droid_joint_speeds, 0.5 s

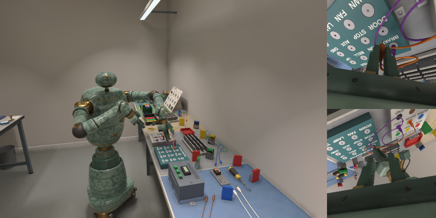R joints 86 42 -59 112 109 -84 48, 532 -78 237, 31 60 -74, -71 66 24, 26. L joints 111 8 -112 64 114 -77 78, 661 51 112, 31 -1 -95, 1 100 -1, 10. Torso joints 254. Base. Camera 1341 -1075 730, -52 81 -28, 84 53 -1

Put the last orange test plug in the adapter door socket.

[0.93, 0.11, -0.72, 0.70, 0.60, -0.83, 2.01, 0.76, -0.05, -0.03, -0.03, -0.03, -0.06, 0.03, 0.03, 1.00, 0.000, 0.000, 0.000, 0.000]
